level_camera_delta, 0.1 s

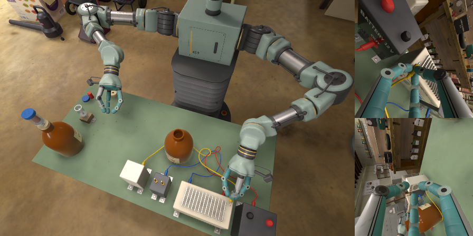R -307 635 414, -6 44 -89, 51 78 35, 23, tips 0 -20 147, 17 10 146, -17 10 146. L 176 705 91, -27 60 -75, -21 -80 -56, 9, tips 0 9 146, 13 -5 147, -14 -5 147. Base. Camera 850, -3 86 50, 100 3 0

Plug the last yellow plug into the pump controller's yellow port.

R500500500500500500499i500500500m500500500 L500506499500500500507t500503500i502498500m498498500 B500500500
